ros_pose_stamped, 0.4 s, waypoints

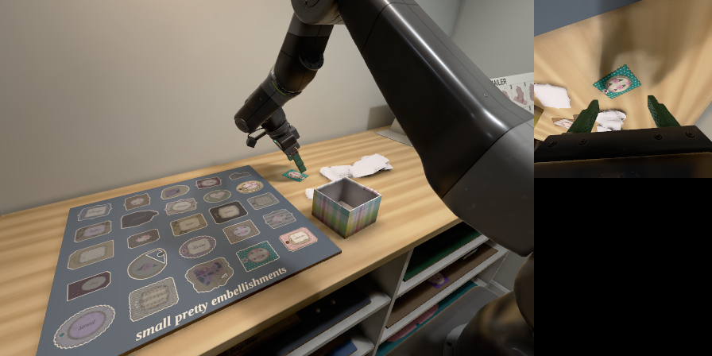R 689 -111 44, -7 -47 -88, 98 -18 1, 78. Base. Camera 84 320 403, 77 -41 -49, -48 -88 -1
pose: {position: {x: 0.6894, y: -0.1110, z: 0.0438}, orientation: {x: 0.745, y: 0.621, z: -0.184, w: 0.161}}
gripper: {position: 0.0784}
base: {forward: 0.0000, left: 0.0000, turn_left: 0.000}

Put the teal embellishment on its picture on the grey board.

pose: {position: {x: 0.6876, y: -0.1108, z: 0.0377}, orientation: {x: 0.929, y: 0.359, z: -0.085, w: 0.035}}
gripper: {position: 0.0739}
